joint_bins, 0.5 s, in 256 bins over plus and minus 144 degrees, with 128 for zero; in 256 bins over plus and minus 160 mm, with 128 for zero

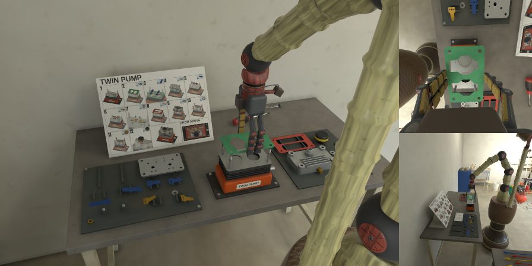R joints -17 0 28 104 0 47 -80, 490 143 980, 0 0 -100, 99 12 0, 95. Torso joints 175. Base. Camera -275 417 1582, 80 -12 -59, -15 -99 0

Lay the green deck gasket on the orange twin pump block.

128 128 128 128 128 127 128 175 128 128 128 128
